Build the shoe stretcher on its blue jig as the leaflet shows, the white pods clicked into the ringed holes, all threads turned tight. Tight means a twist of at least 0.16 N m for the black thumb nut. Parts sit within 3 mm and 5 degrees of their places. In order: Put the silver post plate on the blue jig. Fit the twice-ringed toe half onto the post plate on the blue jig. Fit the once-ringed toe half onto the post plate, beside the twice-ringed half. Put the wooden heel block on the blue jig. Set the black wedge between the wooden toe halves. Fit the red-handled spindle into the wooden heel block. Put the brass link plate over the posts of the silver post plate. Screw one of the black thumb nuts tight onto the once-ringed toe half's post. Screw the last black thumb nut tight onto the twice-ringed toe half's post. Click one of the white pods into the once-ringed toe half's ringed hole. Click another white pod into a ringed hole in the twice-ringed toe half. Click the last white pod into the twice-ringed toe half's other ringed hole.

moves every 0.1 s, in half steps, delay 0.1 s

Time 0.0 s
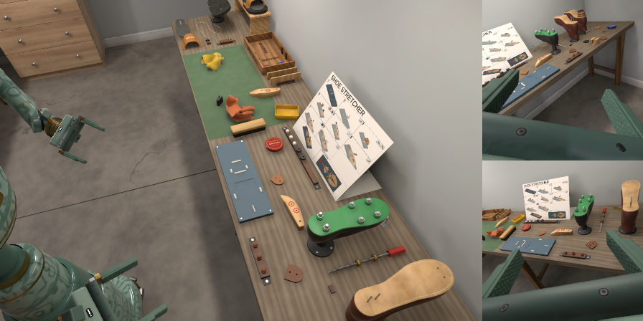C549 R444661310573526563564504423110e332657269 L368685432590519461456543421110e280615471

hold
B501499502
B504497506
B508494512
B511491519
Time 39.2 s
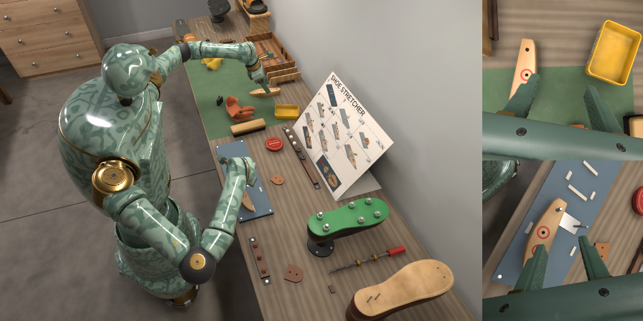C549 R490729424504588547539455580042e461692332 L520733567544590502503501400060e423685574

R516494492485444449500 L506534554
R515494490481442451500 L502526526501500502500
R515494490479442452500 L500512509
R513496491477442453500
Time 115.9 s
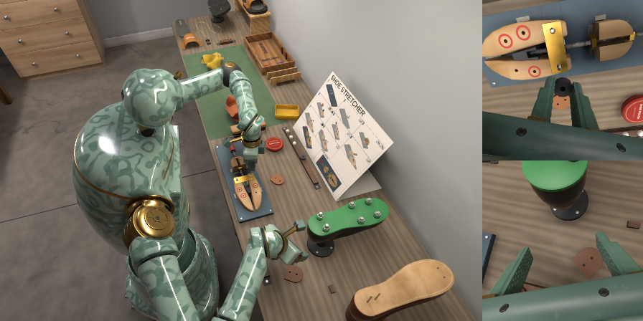C549 R527726360545582536562500422084e468683277 L497729440500600500511500599021e479675511

L496504497
L497500499
hold
hold
L499504498
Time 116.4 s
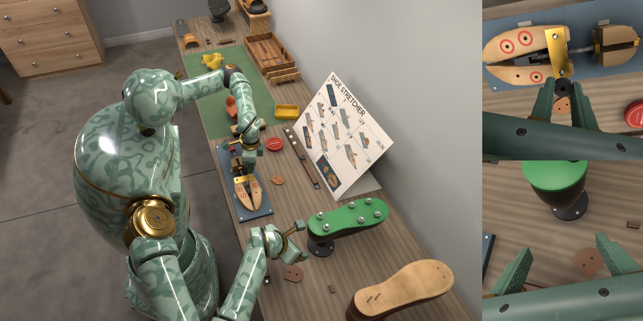C549 R527726361545582536562500422084e468683277 L496730439500600500511500599021e480676510

L498508496499500498500
L496510497
L498510501
L500510500
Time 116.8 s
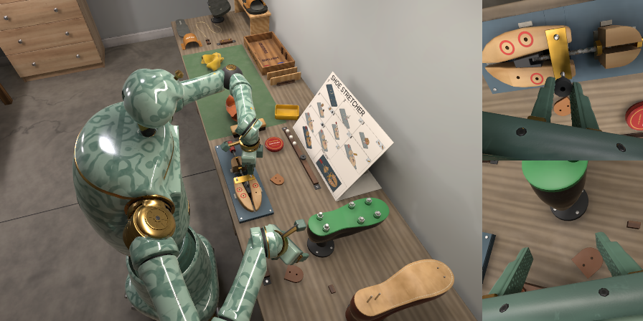C549 R527726361545582536562500422084e468683277 L496732439501600500511500599021e480677510

L500510500
L500510500
L498510501
L498510501
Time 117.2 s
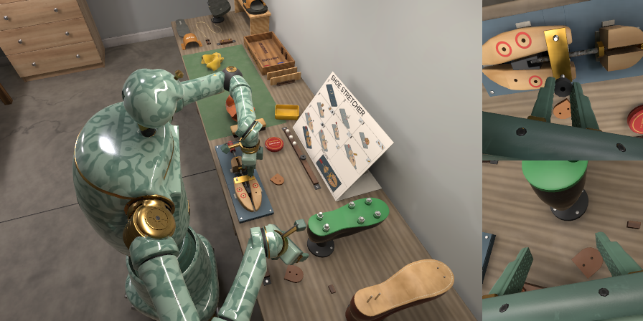C549 R527726361545582536562500422084e468683277 L496734439501600500511500599021e480679510

L500510500
L500510500
L497510499
L497510499
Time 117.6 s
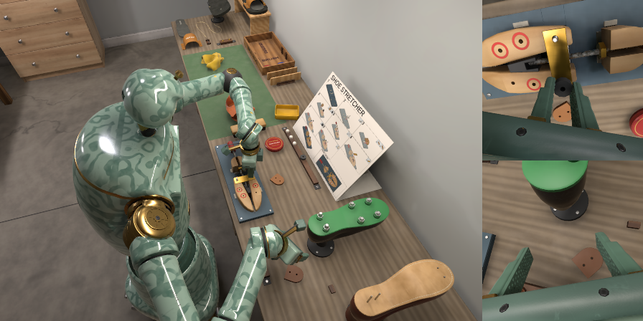C549 R527726361545582536562500422084e468683277 L496737439501600500511500599021e479681510

L500510500
L500510500
hold
L500498500
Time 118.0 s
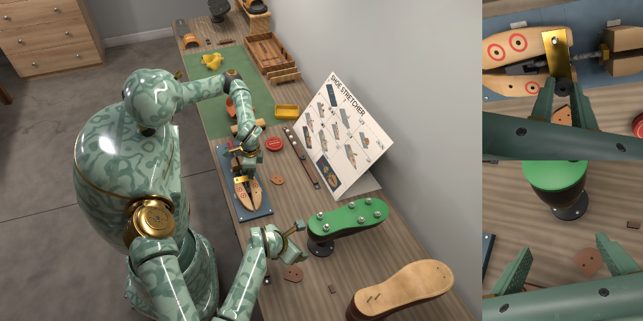C549 R527726361545582536562500422084e468683277 L496739439501600500511500599021e479682510

hold
hold
L497500499
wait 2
L498500501500550500500
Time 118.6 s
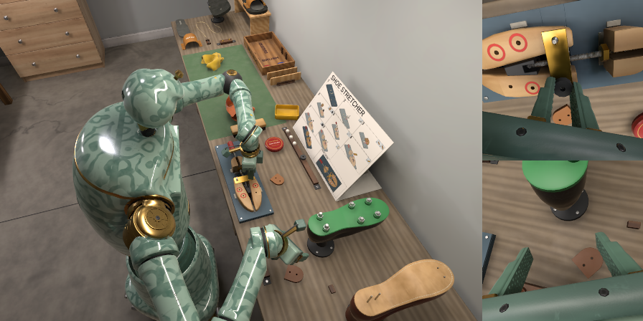C549 R527726361545582536562500422084e468683277 L496739439501600500511500599021e479682510

L500500500500600500500
L500500500502618499500e495534498
L500500500502618499500
L500500500502618499500
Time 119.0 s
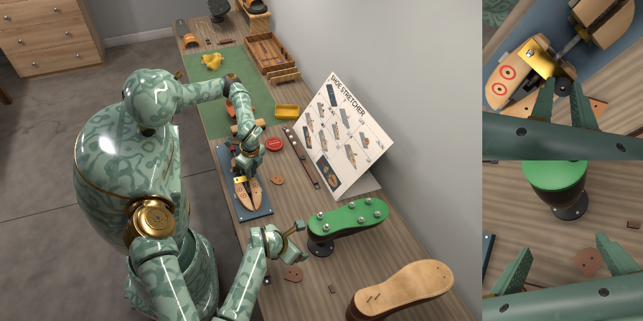C549 R527726361545582536562500422084e468683277 L496739439501600499573500568021e478687510

L500500500504618498500e494534492
L498500501504620498500
L500500500504618498500
L500500500504618498500e493536490
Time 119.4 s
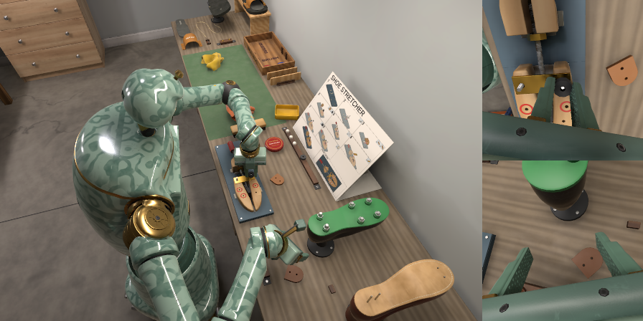C549 R527726361545582536562500422084e468683277 L496739439500600499597499475021e477695508

L500500500502618499500
L500500500502620499500
L500500500501620497500e489536488
L500500500501618497500
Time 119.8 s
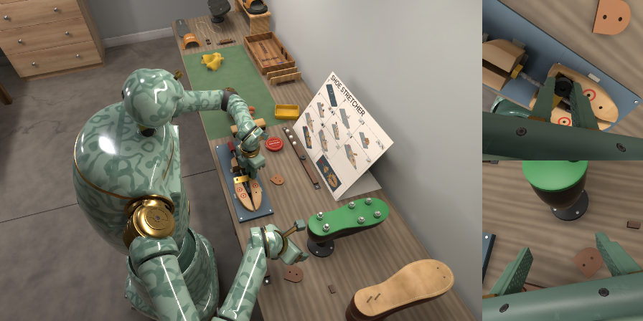C549 R527726361545582536562500422084e468683277 L496739439500600499550500413021e475701507

L500500500501608497500e494520494
L502500499502568499500
L502500499500524500510
L500500500499504498500
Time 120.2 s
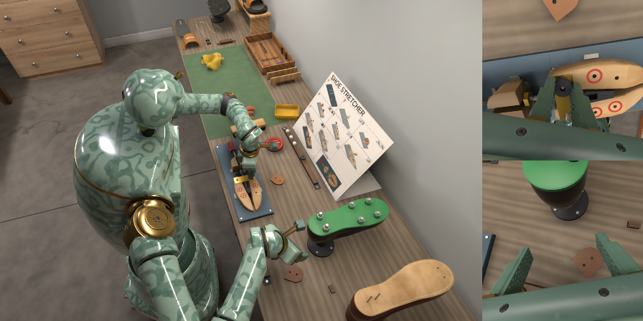C549 R527726361545582536562500422084e468683277 L496739439500600499488499401029e474705505

hold
hold
L499498498500492500500
L500498500500450500500
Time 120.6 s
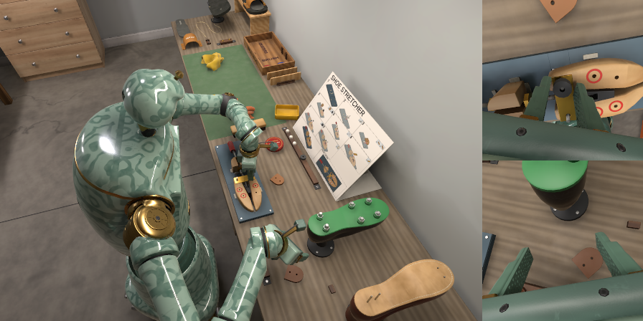C549 R527726361545582536562500422084e468683277 L496739439501600499489499401031e474706505

L500498500498404501500e508470511
L498498501498386501500
L498500501498382501500e508466511
L498500501497382499500
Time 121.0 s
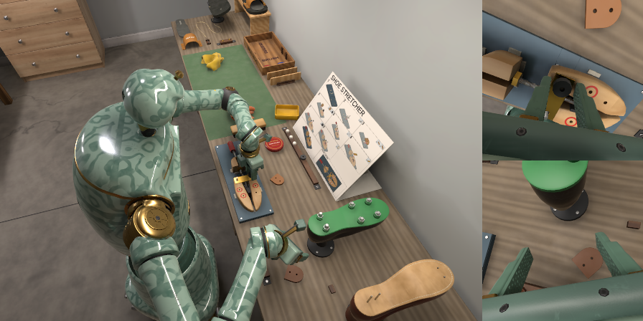C549 R527726361545582536562500422084e468683277 L496739439501600499565499424031e476698507

L500498500497382499500e506468508
L500498500498382501500
L497498499498382501500e507468505
L497498499498382501500
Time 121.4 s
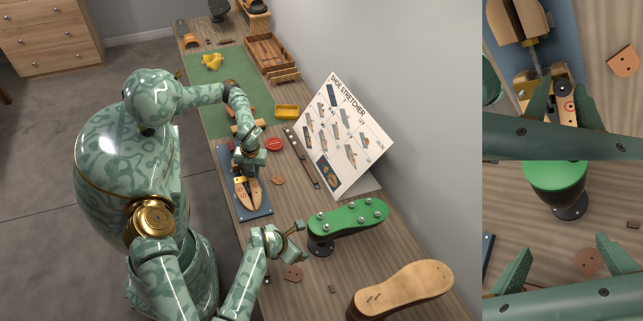C549 R527726361545582536562500422084e468683277 L496739439501600499600499492031e477692509

L498498501498382501500
L500500500498382501500e505472504
L500500500497382499500
L498498501497382499500
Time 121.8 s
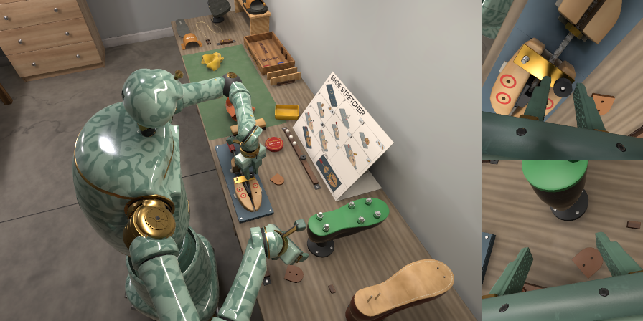C549 R527726361545582536562500422084e468683277 L496739439501600500569500573031e479685510

L498498501498390501469e503476501
L499498498498432501500
L499500498500476500500
hold
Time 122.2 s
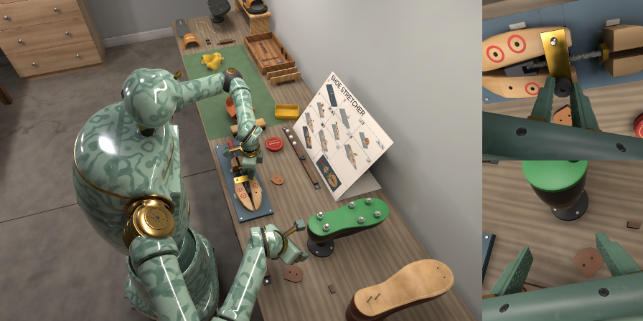C549 R527726361545582536562500422084e468683277 L496739439501600500512500599021e479680510

hold
hold
L500500500498510501500
L500500500500550500500
L500500500502594499500
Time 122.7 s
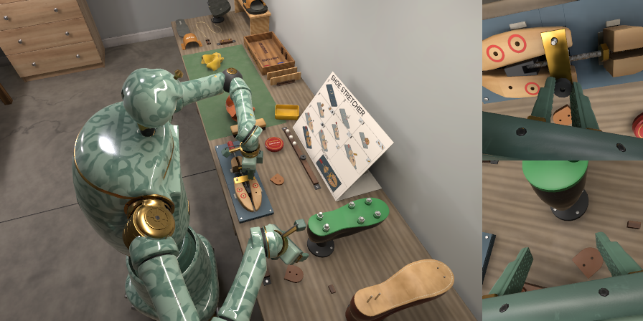C549 R527726361545582536562500422084e468683277 L496739439501600500514500599021e479680510

L499500498502614499500
L499500498500618500500e495536498
L500500500502620499500
L500500500502618499500
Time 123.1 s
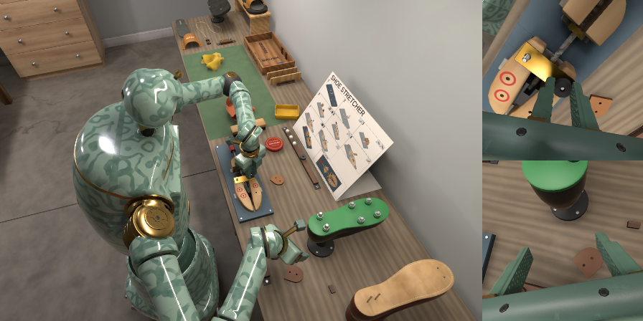C549 R527726361545582536562500422084e468683277 L496739439501600499580500560021e478686510

L500500500502618499500e493536495
L499500498502618499500
L499500498502618499500
L500500500501618497500e491536491
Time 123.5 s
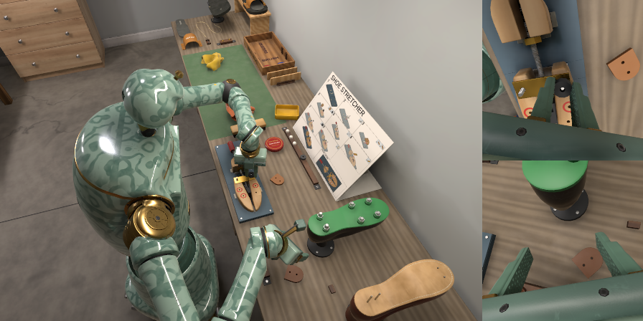C549 R527726361545582536562500422084e468683277 L496739439500600499597500475021e477693509

L500502500501618497500
L500502500501620497500e490538489
L499500498502620499500
L499500498502610499500e491536487
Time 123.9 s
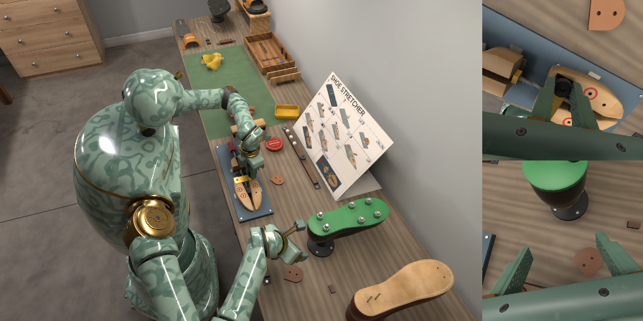C549 R527726361545582536562500422084e468683277 L496739439500600499541499409021e475700507

L499500498501568497500
L500500500499524498510
hold
hold
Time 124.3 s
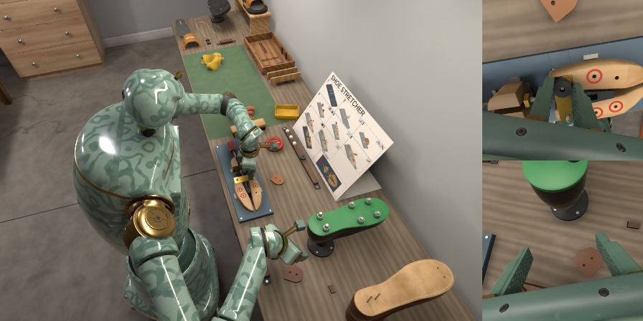C549 R527726361545582536562500422084e468683277 L496739439501600499488499401031e474705505

hold
L497498499500492500500
L497498499500450500500
L500498500498406501500e507472510
